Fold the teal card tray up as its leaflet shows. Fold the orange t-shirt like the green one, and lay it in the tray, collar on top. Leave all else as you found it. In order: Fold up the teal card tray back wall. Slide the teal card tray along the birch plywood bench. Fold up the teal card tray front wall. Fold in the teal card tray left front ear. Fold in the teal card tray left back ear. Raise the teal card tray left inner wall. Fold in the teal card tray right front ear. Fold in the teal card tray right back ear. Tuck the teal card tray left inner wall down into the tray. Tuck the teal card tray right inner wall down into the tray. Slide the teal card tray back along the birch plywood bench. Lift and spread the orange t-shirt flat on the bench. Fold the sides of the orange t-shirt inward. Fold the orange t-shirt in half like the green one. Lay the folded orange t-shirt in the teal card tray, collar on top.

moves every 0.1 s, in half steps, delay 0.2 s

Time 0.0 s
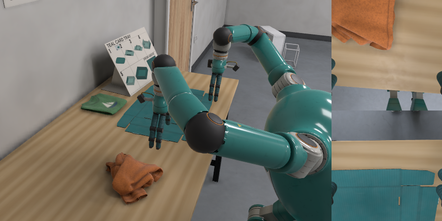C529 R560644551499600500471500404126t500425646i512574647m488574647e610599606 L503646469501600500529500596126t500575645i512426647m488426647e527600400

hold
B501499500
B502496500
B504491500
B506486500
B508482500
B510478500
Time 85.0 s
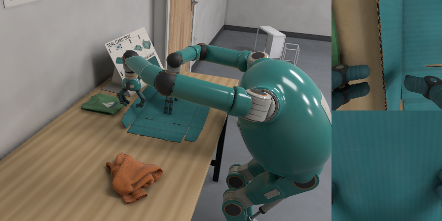C529 R517686595499600499471499404126t500425646i512574646m488574647e556637659 L469679573501600500593499463038t500528629i512473631m488473631e508619509

L510520501500490500500
L516506498502494502500
L521494495501498504500
L519490494501500504500
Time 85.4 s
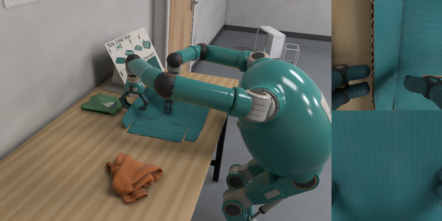C529 R517686595499600499471499404126t500425646i512574646m488574647e556637659 L472683573501600500596499471038t500528629i512473631m488473631e507620508

L519494494501500504500
L519496494
L521498495501500504500i500501499m500501499
L521500495m500502499
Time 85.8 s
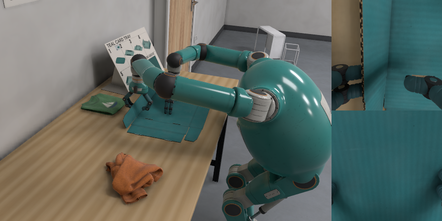C529 R517686595499600499471499404126t500425646i512574646m488574647e556637659 L476682572497600501596503472039t500528629i512472631m488472631e507618503

Rt500507503i500494503 L521502495501500504500
L519504494i500502499
L519506494500500502500e504488484
L519508494500500502500m500503500e504488486
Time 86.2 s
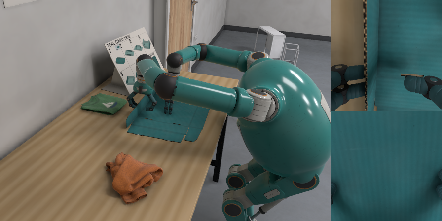C529 R517686595499600499471499404126t500425646i512574647m488574647e556637659 L481681571494600503596507472039t500528629i512472631m488472631e507617499

Ri500494502 L521508495i500503500e502496488
Rt500506502 L519512494
L519514494m500504499
L519516494498500498500i500504499
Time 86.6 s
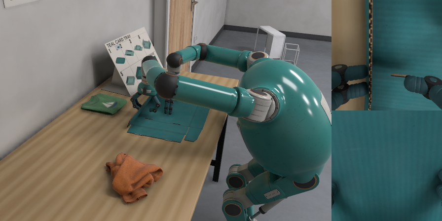C529 R517686595500600499471499404126t500425646i512574647m488574647e556637659 L485682569492600503596509472039t500528629i512472631m488472631e508615496

L517516496499500496500
Rt500505502 L517516496499500494500m500505499
L515516496499500494500i500505499
Ri500494502 L512516498m500507498
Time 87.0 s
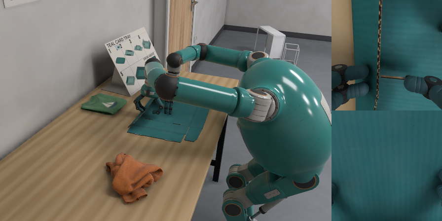C529 R517686595500600499471499404126t500425646i512574647m488574647e556637659 L488684568492600502596508472040t500528629i512472631m488471631e508615495

hold
Li500508498m500509498
hold
Li500509498m500510498
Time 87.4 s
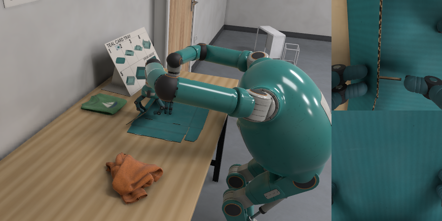C529 R517686595500600499471499404126t500425646i512574647m488574647e556637659 L489685568493600503596507472041t500528629i512470631m488470631e508616494

L500506500
L490496503498502498500i500510498m500511497
L481492506500500502500
L477488507
Rm500496501 L471488508m500504499
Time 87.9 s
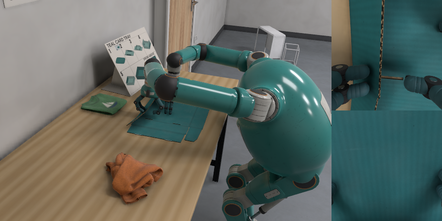C529 R517686595500600499471499404126t500425646i512574647m488574647e556637659 L488684568494600502596507472037t500528629i512474630m488474630e508616495

L468490510499500496500i500501499m500502499
L466494512m500501500
L464496511499500496500i500498501m500499501
Ri500494502 L464496509499500496500i500497501m500498501
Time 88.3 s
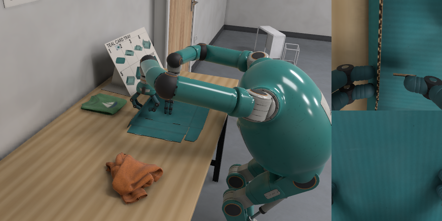C529 R517686595499600499471499404126t500425646i512574647m488574646e556637659 L483681570494600502596507472032t500528630i512479629m488479629e508616498

L466492510499500496500i500495501m500497501
Rm500496502 L475480509499500496500i500496501m500496501
L481466506499500496500m500496501
L490458503499502496500
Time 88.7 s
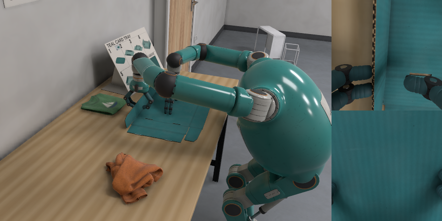C529 R517686595500600499471499404126t500425646i512574646m488574646e556637659 L475680572497600501596503472034t500528629i512476630m488477630e507617504

L494458501499500496500i500499500
L496474501
hold
hold
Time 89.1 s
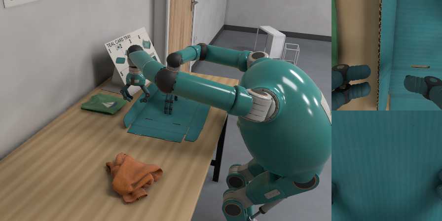C529 R517686595499600499471499404126t500425646i512574646m488574646e556637659 L473671573500600500596500472037t500528629i512474631m488474630e508614507

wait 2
R500508502
R500494502
R500484502
R500476500t500502501
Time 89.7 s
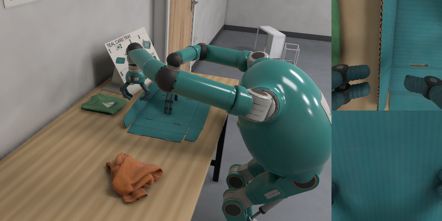C529 R517686595500600499471499404126t500425646i512574646m488574647e556637659 L473670573501600500596499472038t500528629i512473630m488474630e508614508

R500482500t500497499i500503499m500502499
Rt500496498i500505498m500503499
R500500500t500496498
hold
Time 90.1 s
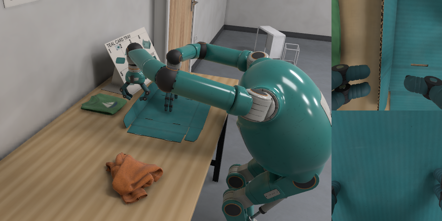C529 R517682595500600500470500405123t500429647i512569648m488571648e556635659 L473670573501600500596499472038t500528629i512473630m488474630e508614508

B499500500
B490500500
B475500500
B463500500
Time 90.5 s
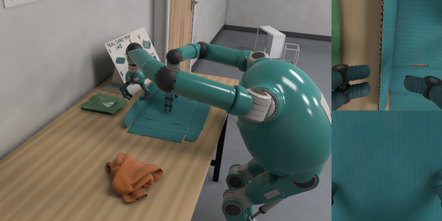C529 R517682595501600500470500405126t500425646i512573646m488573647e556635659 L473670573501600500596499472038t500528629i512473630m488474630e509614508

B459500501
B467500501
B483500500
hold
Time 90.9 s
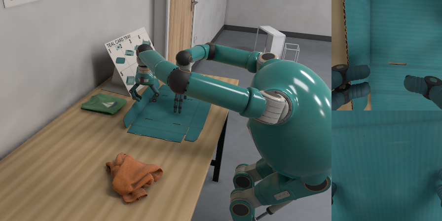C529 R530682591500600500470500404126t500425645i512574646m488573647e569635655 L486670569501600500596499472038t500528629i512473630m488474631e522614504

hold
hold
hold
hold
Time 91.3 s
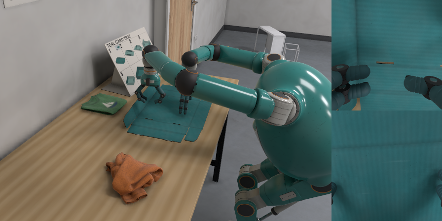C529 R534683590501600500470500405126t500425645i512574646m488573647e573635653 L490671567501600500596499472038t500528629i512473630m488474630e526614502

hold
R484500500 L503500490500484500500
R470500500 L509496481500468500500
R466500499 L509496475500464500500
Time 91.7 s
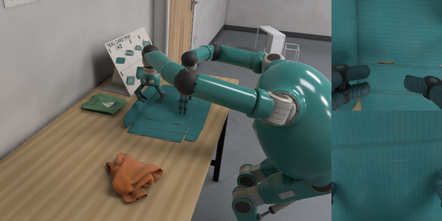C529 R534682590501600500470500405126t500425645i512574646m488573647e573635653 L490670567501600500596499472038t500528629i512473630m488474631e526614502

R464500501 L509498477500464500500
R464500501 L509496477500462500500
R466500501500498500500 L509496477500462500500
R466500501 L509496477500464500500
